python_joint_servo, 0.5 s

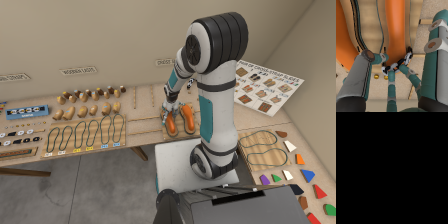R joints -14 25 132 1 22 -24, 435 94 96, 3 1 -100, 80 61 3, 35, tips 0 -26 146, 109 -35 133, 16 19 146, -15 19 146, -107 -34 135. Torso joints 773. Base. Camera 4 177 862, 49 -7 -87, -15 -99 0
arm.servo_j([-0.240, 0.439, 2.297, 0.017, 0.377, -0.427])
arm.gripper.move(0.035)
arm.move_thumb(0.000, -0.026, 0.146)
arm.move_index(0.109, -0.035, 0.133)
arm.move_middle(0.016, 0.019, 0.146)
arm.move_ring(-0.015, 0.019, 0.146)
arm.move_little(-0.107, -0.034, 0.135)
torso.move(0.773)
base.move(0.000, 0.000, 0.000)

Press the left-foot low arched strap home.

arm.servo_j([-0.227, 0.398, 2.282, -0.001, 0.459, -0.422])
arm.gripper.move(0.058)
arm.move_thumb(0.000, -0.033, 0.146)
arm.move_index(0.113, -0.037, 0.128)
arm.move_middle(0.019, 0.029, 0.147)
arm.move_ring(-0.021, 0.032, 0.148)
arm.move_little(-0.111, -0.036, 0.131)
